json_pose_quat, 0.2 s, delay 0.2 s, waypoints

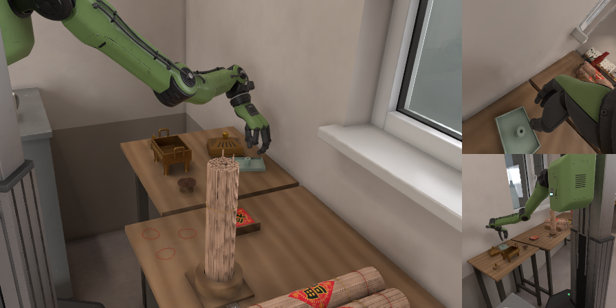R 397 -589 80, -1 0 -100, -66 -75 1, 34, tips 15 23 124, 23 71 125, 6 71 125, -10 40 66. Base. Camera -879 -629 691, 89 8 -45, 11 -99 4
{"arm": {"position": [0.397, -0.589, 0.080], "rotation": [0.003, 0.935, -0.355, -0.003], "gripper": 0.034, "thumb": [0.015, 0.023, 0.124], "index": [0.023, 0.071, 0.125], "middle": [0.006, 0.071, 0.125], "ring": [-0.010, 0.040, 0.066]}, "base": [0.000, 0.000, 0.000]}

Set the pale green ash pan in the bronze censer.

{"arm": {"position": [0.399, -0.589, 0.080], "rotation": [0.005, 0.935, -0.354, -0.004], "index": [0.023, 0.072, 0.125], "ring": [-0.010, 0.040, 0.065]}, "base": [0.000, 0.000, 0.063]}
